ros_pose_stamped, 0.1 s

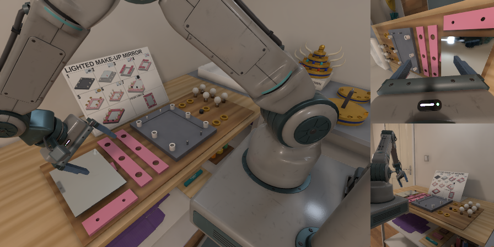R 454 266 152, -4 -56 -83, 5 83 -56, 110. Base. Camera 19 410 534, 52 -62 -59, -77 -64 0
pose: {position: {x: 0.4537, y: 0.2663, z: 0.1518}, orientation: {x: -0.029, y: -0.956, z: 0.292, w: 0.015}}
gripper: {position: 0.1100}
base: {forward: 0.0000, left: 0.0000, turn_left: 0.000}

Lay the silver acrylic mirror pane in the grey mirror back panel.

pose: {position: {x: 0.4701, y: 0.3183, z: 0.1312}, orientation: {x: -0.033, y: -0.947, z: 0.320, w: 0.015}}
gripper: {position: 0.0820}
